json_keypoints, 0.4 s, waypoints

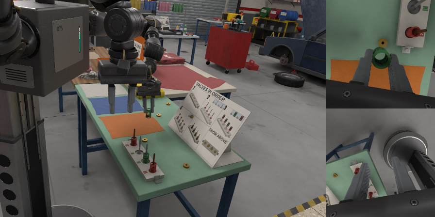R 419 -291 412, 0 0 -100, -87 -50 0, 36. L 398 254 161, 15 -27 -95, -87 -49 0, 26. Base. Camera 593 -883 697, -10 91 -41, 98 16 11
{"right": {"points": [418.8, -290.8, 531.8, 443.3, -276.7, 411.9, 394.9, -304.7, 411.8]}, "left": {"points": [379.3, 286.5, 274.7, 378.1, 242.8, 160.7, 417.7, 265.3, 160.8]}, "base": [0.0, 0.0, 0.000]}

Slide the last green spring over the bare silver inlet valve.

{"right": {"points": [418.8, -290.8, 531.7, 443.3, -276.7, 411.8, 394.9, -304.7, 411.6]}, "left": {"points": [384.4, 134.5, 268.0, 390.3, 96.3, 154.0, 408.6, 104.5, 153.9]}}
